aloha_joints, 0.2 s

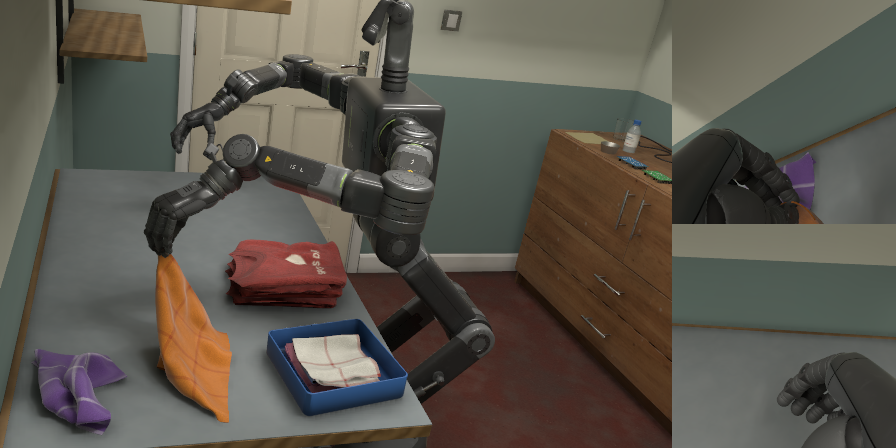R joints 88 73 -87 126 61 -46 86, 466 -197 168, 10 57 -82, 98 -17 0, 60, tips 15 9 125, 21 84 126, 4 85 125, -12 85 122, -28 87 109. L joints 95 72 -88 105 50 -64 61, 550 410 183, 20 6 -98, -93 -31 -21, 0, tips 14 -48 124, 20 -58 124, 4 -57 126, -13 -52 122, -28 -54 109. Torso joints 274. Base. Camera 586 1617 784, -26 -88 -40, -96 23 13
[1.654, 1.258, -1.543, 1.840, 0.875, -1.120, 1.065, 0.00, 0.014, -0.048, 0.124, 0.020, -0.058, 0.124, 0.004, -0.057, 0.126, -0.013, -0.052, 0.122, -0.028, -0.054, 0.109, 1.542, 1.270, -1.525, 2.193, 1.058, -0.805, 1.502, 0.63, 0.015, 0.009, 0.125, 0.021, 0.084, 0.126, 0.004, 0.085, 0.125, -0.012, 0.085, 0.122, -0.028, 0.087, 0.109, 0.274, 0.000, 0.000, 0.000]

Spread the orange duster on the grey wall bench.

[1.662, 1.232, -1.515, 1.883, 0.878, -1.094, 1.035, 0.00, 0.017, -0.064, 0.117, 0.020, -0.051, 0.122, 0.005, -0.051, 0.123, -0.013, -0.053, 0.122, -0.028, -0.054, 0.109, 1.542, 1.271, -1.525, 2.193, 1.057, -0.805, 1.502, 0.63, 0.015, 0.009, 0.125, 0.021, 0.084, 0.126, 0.004, 0.085, 0.126, -0.013, 0.085, 0.122, -0.027, 0.087, 0.109, 0.274, 0.000, 0.000, 0.000]
